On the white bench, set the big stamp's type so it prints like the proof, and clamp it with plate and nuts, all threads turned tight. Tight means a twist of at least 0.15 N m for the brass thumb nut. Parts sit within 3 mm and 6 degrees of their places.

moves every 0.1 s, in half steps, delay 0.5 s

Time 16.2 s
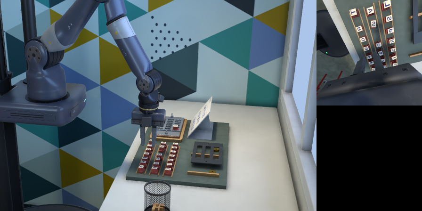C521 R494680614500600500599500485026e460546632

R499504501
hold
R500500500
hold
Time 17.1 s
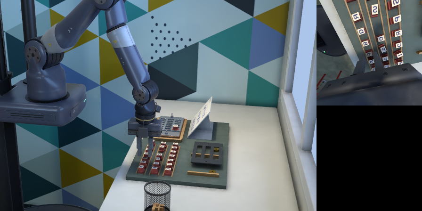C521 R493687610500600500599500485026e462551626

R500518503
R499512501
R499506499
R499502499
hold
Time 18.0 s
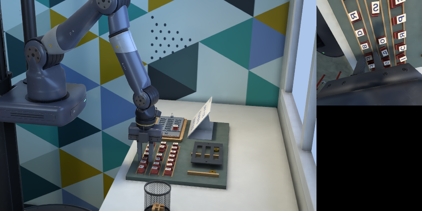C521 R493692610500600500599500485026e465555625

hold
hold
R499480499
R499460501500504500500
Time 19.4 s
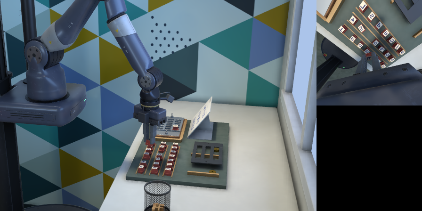C521 R497677620500600500574500433017e460545635

R533500577501606499500
R535498579501606499500
R533498577500604500500
R532500576500604500500
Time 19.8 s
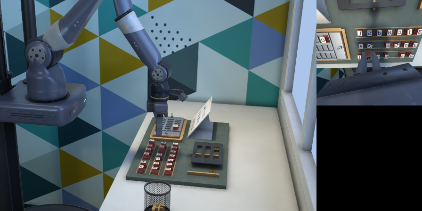C521 R505677638500600500503500400017e463546646

R530502572500600500500
R528506563501588499500
R517514542501566499500
R509518520500544500500
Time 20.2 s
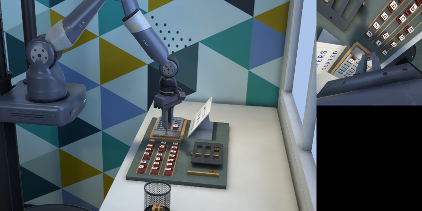C521 R513677655500600500430500428017e467548657

R503518506500524500500
R500512500
R497508500
R497506500
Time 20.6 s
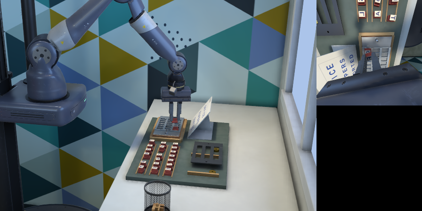C521 R520678671500600500400500494017e470552666

hold
R499500499
hold
hold
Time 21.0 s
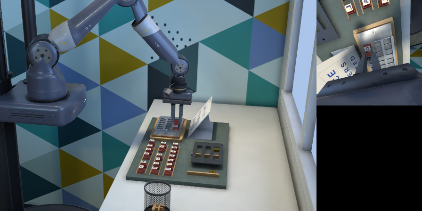C521 R522681674500600500401500515017e472555668

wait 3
R497502497
R497504494500498500500
R496506493500496500500
R496504496
R497504497
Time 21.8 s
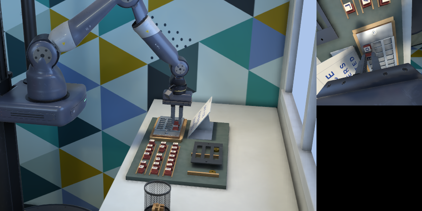C521 R522683674500600500401500514017e472556668

R499502499
R500502500
R499504499
R499506499
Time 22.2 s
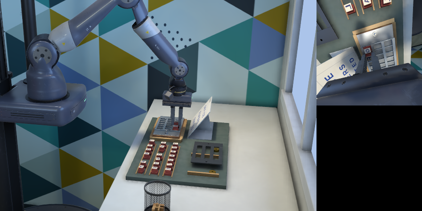C521 R521684673500600500401500513017e473556668

R499506499
R499504499
hold
hold
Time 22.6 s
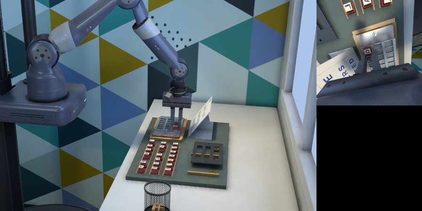C521 R521685673500600500401500513017e473557668

hold
R497502500500500500510
R497502500500500500504
R499500499
hold
R499490499501500499505
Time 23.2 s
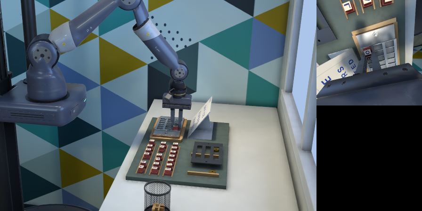C521 R521686673500600500401500513017e474558668

R499474499
R491464483
R477464449
R464472417500502500500
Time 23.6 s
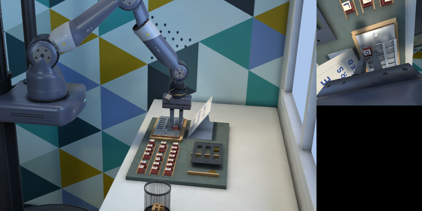C521 R521686673500600500401500513021e474558668

R456486396
R452496386
R451500385
R449498383
